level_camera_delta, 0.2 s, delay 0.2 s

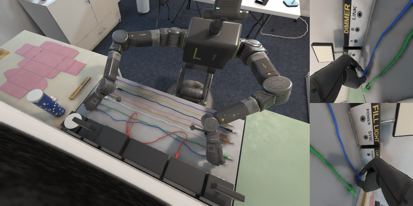R -432 773 418, -60 75 28, -42 1 -91, 1, tips 15 34 124, 16 57 126, 7 43 70, -10 40 62, -21 40 56. L 298 771 93, 61 74 -28, 42 0 91, 1, tips 15 -36 124, 16 -59 125, 7 -43 69, -10 -40 61, -21 -40 55. Base. Camera 789, -3 87 49, 100 3 0

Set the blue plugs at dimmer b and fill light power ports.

R542448511500479500499t501506498i501493498m500500495r500500496l500501497 L484449537500521501499t502486495i502513495m500500497r500499497l500499497 B500500500
